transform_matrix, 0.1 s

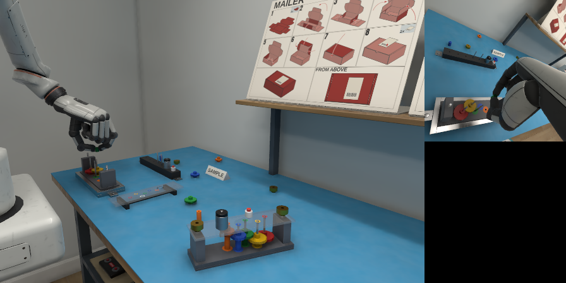R 396 364 107, 8 -4 -100, 85 -52 8, 0, tips 25 52 154, 26 79 157, 9 64 89, -14 61 79, -31 60 72. Base. Camera 93 -605 361, 61 76 -23, 78 -62 -1
matrix: 0.520 0.851 0.075 0.396 0.854 -0.519 -0.039 0.364 0.006 0.085 -0.996 0.107; gripper: 0.000; thumb: 0.025 0.052 0.154; index: 0.026 0.079 0.157; middle: 0.009 0.064 0.089; ring: -0.014 0.061 0.079; little: -0.031 0.060 0.072
base: 0.000 0.000 0.000

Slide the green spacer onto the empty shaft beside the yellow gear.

matrix: 0.504 0.861 0.063 0.386 0.864 -0.503 -0.033 0.372 0.003 0.071 -0.997 0.091; thumb: 0.025 0.056 0.152; index: 0.027 0.074 0.154; middle: 0.009 0.063 0.089; ring: -0.014 0.060 0.080; little: -0.030 0.059 0.073
